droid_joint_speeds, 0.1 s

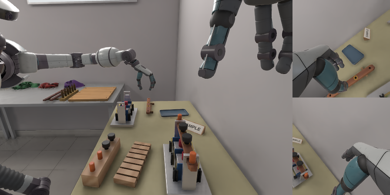R joints 23 110 19 91 105 -64 8, 679 -612 430, 0 0 -100, 100 0 0, 119, tips 21 -14 152, 30 130 154, 6 130 155. L joints 112 52 -79 95 77 -59 16, 838 222 168, -1 0 -100, -88 48 0, 47, tips 21 -25 154, 34 -92 155, 9 -93 155. Torso joints 406. Base. Camera 446 -784 461, 35 88 -32, 93 -37 -2

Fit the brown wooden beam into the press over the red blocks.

[0.01, -0.01, -0.01, 0.01, -0.01, -0.01, 0.01, 0.00, 0.000, 0.000, 0.000, 0.000, 0.000, 0.000, 0.000, 0.000, 0.000, -0.24, -0.09, -0.04, -0.17, -0.29, 0.17, 0.20, 0.64, 0.000, 0.000, 0.000, 0.000, 0.000, 0.000, 0.000, 0.000, 0.000, 0.002, 0.000, 0.000, 0.00]
